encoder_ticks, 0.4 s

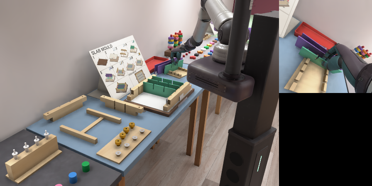R joints 34 77 -2 60 -98 -32 68, 682 -302 919, 18 3 -98, 97 14 18, 0, tips 15 38 125, 21 53 125, 4 53 124, -9 40 66, -22 39 60. Torso joints 860. Base. Camera -552 928 1524, 72 -54 -44, -60 -80 1
2440,2920,2028,2725,939,1684,2819,0,15,38,125,21,53,125,4,53,124,-9,40,66,-22,39,60,860,0,0,2048

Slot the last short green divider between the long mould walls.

2436,2896,2021,2741,932,1679,2833,0,16,49,122,20,48,123,4,48,122,-10,40,66,-21,39,59,860,0,0,2048
